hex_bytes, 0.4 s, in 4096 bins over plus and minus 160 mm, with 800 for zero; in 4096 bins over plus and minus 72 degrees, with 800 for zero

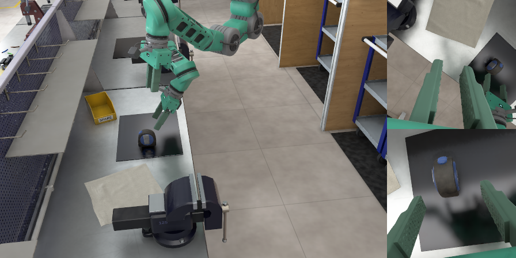R -180 819 1266, -54 83 -9, -16 0 99, 74. L -148 546 1024, -18 98 -11, -52 0 86, 24. Base. Camera 922, -2 56 83, 100 4 0

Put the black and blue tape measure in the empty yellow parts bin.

7FB7BF9027D0801848493800800800800800800C54800800800
